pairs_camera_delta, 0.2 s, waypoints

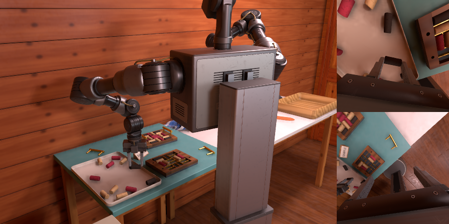R 226 -72 1518, 1 95 31, 99 -6 16, 110. L -159 253 1435, 2 95 32, 100 -3 3, 47. Base. Camera 766, -1 -95 -32

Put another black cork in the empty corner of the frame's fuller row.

R: position x=+0 y=+0 z=+0 | L: position x=+62 y=-6 z=+14 rotation rx=-0.4 ry=-14.7 rz=-4.7 grip=-9 | base forward=+0 left=+0 turn_left=+0.0
